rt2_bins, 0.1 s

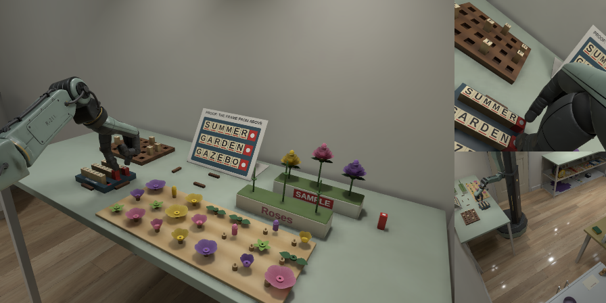R 240 328 65, 2 1 -100, 76 65 2, 10, tips 20 36 149, 21 77 150, 8 52 89, -13 48 80. Camera 351 -544 445, 22 90 -38, 97 -23 3

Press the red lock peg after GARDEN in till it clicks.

0 128 127 126 128 128 128 234 128 128 128 128 128 128 128 128 128 128 128 128
